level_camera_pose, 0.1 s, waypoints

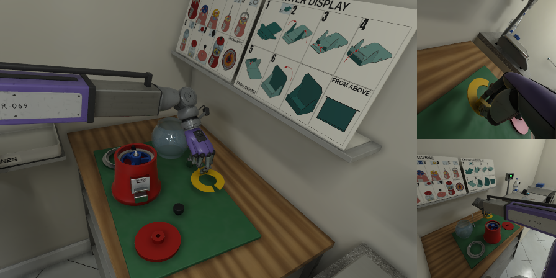R 41 537 716, 0 100 0, 62 0 -78, 7, tips 15 39 121, 23 61 122, 5 60 122, -8 28 66, -17 31 57. Base. Camera 646, 6 51 86, 99 -12 0
R510634429500600500562500422007t500500500i500500500m500500500r500500500l500500500 B500500500

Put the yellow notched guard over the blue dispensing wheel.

R509630428500600499582500443000t502520491i499491498m500488494r500501498
